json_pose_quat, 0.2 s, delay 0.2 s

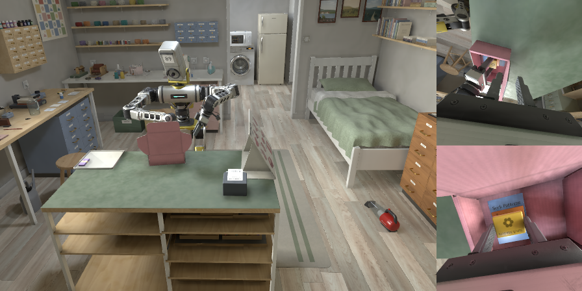R 501 -19 870, 24 2 -97, 9 -100 0, 59. L 566 133 1021, 2 -50 -87, 99 10 -3, 30. Base. Camera 2218 257 1704, -91 0 -42, 2 100 -3
{"right": {"position": [0.501, -0.019, 0.870], "rotation": [0.005, -0.991, -0.047, -0.122], "gripper": 0.059}, "left": {"position": [0.566, 0.133, 1.021], "rotation": [0.181, 0.646, 0.719, -0.183], "gripper": 0.030}, "base": [0.000, 0.000, 0.000]}

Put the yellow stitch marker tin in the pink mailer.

{"right": {"position": [0.501, -0.020, 0.854], "rotation": [0.006, -0.991, -0.047, -0.122], "gripper": 0.074}}
